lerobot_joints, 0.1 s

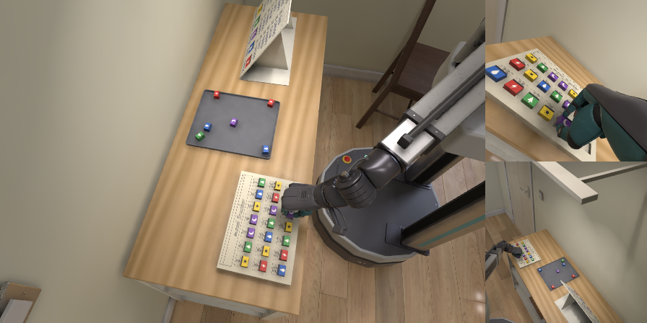R joints -57 73 64 -36 -54 67, 444 461 47, 1 -1 -100, 99 10 0, 0, tips 15 34 121, 15 64 122, 7 33 70, -7 29 65, -16 31 57. Torso joints 705. Base. Camera 496 779 855, 14 -47 -87, -95 -31 1
{"j1.pos": -56.8, "j2.pos": 73.3, "j3.pos": 64.1, "j4.pos": -35.9, "j5.pos": -54.1, "j6.pos": 67.2, "grip.pos": 0, "thumb_x.pos": 15.2, "thumb_y.pos": 34.4, "thumb_z.pos": 121.3, "index_x.pos": 15.5, "index_y.pos": 64.0, "index_z.pos": 122.3, "middle_x.pos": 6.6, "middle_y.pos": 32.8, "middle_z.pos": 70.1, "ring_x.pos": -7.4, "ring_y.pos": 28.6, "ring_z.pos": 64.6, "little_x.pos": -16.5, "little_y.pos": 30.7, "little_z.pos": 56.6, "t1.pos": 704.6, "forward.pos": 0.0, "left.pos": 0.0, "turn_left.pos": 0.0}

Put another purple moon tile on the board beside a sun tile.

{"j1.pos": -56.9, "j2.pos": 72.8, "j3.pos": 65.0, "j4.pos": -36.3, "j5.pos": -53.7, "j6.pos": 67.2, "grip.pos": 0, "thumb_x.pos": 16.7, "thumb_y.pos": 46.8, "thumb_z.pos": 117.0, "index_x.pos": 17.5, "index_y.pos": 51.4, "index_z.pos": 119.4, "middle_x.pos": 6.6, "middle_y.pos": 32.9, "middle_z.pos": 69.9, "ring_x.pos": -7.7, "ring_y.pos": 28.9, "ring_z.pos": 63.5, "little_x.pos": -16.5, "little_y.pos": 30.8, "little_z.pos": 57.6, "t1.pos": 704.6, "forward.pos": 0.0, "left.pos": 0.0, "turn_left.pos": 0.0}
